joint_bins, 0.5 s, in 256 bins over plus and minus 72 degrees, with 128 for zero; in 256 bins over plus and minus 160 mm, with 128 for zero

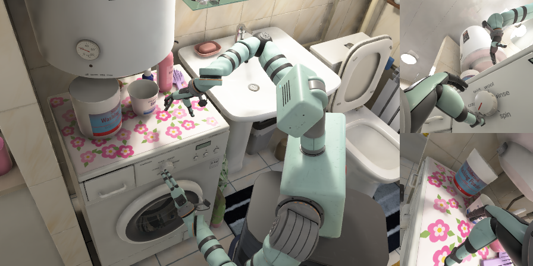R joints 103 76 -71 123 -139 93 -133, 541 -178 938, 0 0 -100, 100 0 0, 81, tips 13 -10 103, 18 89 104, 3 90 105. L joints 26 15 -42 83 24 52 -10, 518 -16 751, 70 -71 -4, -31 -26 -92, 66, tips 13 0 105, 18 -78 105, 3 -78 105. Torso joints 132. Camera 272 726 1825, 14 -68 -72, -96 -28 8

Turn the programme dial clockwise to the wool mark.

128 128 128 128 128 128 128 255 128 128 128 128 128 128 128 128 128 129 122 127 123 126 133 126 208 128 128 128 128 128 128 128 128 128 128
